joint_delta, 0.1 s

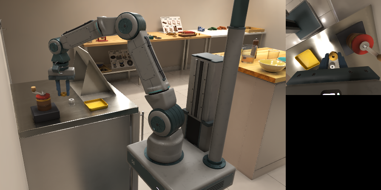R joints 71 23 17 92 -8 66 -117, 333 -435 104, 0 -1 -100, 91 -42 1, 28. Torso joints 446. Base. Camera 613 666 552, -51 -77 -38, -84 54 3

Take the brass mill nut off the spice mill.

R469510439561517425733472
